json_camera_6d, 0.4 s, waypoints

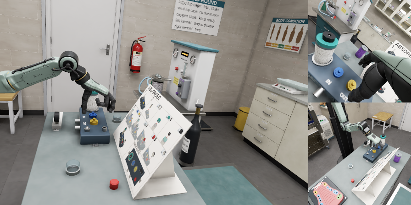R -269 33 1022, -12 93 36, 87 -7 49, 101, tips 19 -2 149, 31 117 151, 8 119 150, -13 48 80. Base. Camera 524, 15 -93 -33
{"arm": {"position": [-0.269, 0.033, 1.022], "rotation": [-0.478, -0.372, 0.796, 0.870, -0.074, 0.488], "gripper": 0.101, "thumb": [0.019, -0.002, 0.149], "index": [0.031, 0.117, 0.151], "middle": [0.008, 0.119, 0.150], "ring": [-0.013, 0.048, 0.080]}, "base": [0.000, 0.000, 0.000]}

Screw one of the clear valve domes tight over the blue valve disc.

{"arm": {"position": [-0.239, 0.025, 1.075], "rotation": [-0.627, -0.351, 0.695, 0.768, -0.128, 0.628], "gripper": 0.069, "thumb": [0.019, 0.016, 0.149], "index": [0.031, 0.102, 0.150], "middle": [0.008, 0.102, 0.150], "ring": [-0.013, 0.048, 0.080]}, "base": [0.000, 0.000, 0.001]}
